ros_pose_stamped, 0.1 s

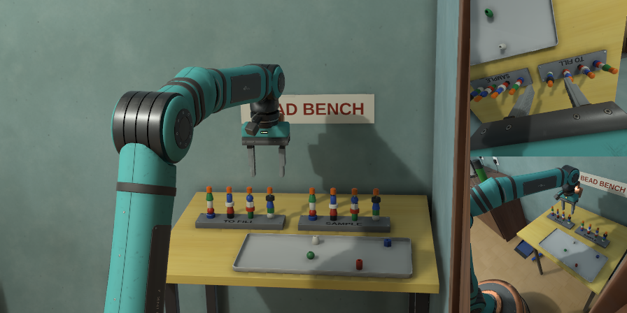R 726 -375 150, 1 0 -100, 31 95 0, 60. Camera -1025 -99 757, 95 -11 -30, -13 -99 -5
pose: {position: {x: 0.7259, y: -0.3751, z: 0.1496}, orientation: {x: 0.157, y: 0.988, z: 0.001, w: 0.003}}
gripper: {position: 0.0601}

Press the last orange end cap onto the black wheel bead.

pose: {position: {x: 0.7005, y: -0.3674, z: 0.1797}, orientation: {x: 0.157, y: 0.988, z: 0.000, w: 0.003}}
